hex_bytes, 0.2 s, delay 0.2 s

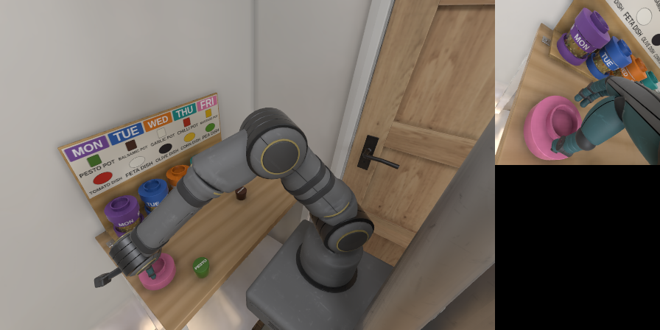R -259 546 334, -1 100 0, -35 0 94, 63, tips 13 2 104, 18 78 106, 4 77 105. Base. Camera 1486, -1 58 82, 100 2 0

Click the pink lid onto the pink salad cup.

80180082A80080080063D8018268008007E18008007D8800800800800
